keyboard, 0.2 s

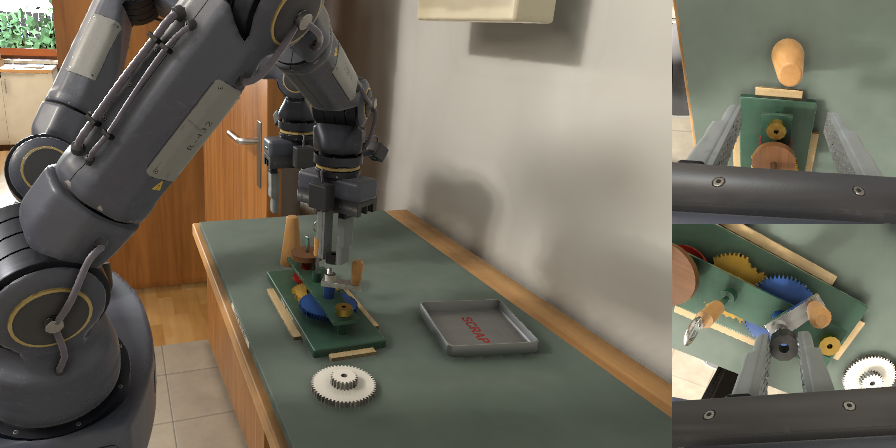R 12 320 810, 0 100 0, 78 0 -62, 22. L -57 307 1007, 0 100 0, 94 0 34, 70. Base. Camera 1330, 2 32 95, 100 -5 0

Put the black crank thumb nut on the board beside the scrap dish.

R> d18 r10 s9 e20 x6 L> d12 f10 s39
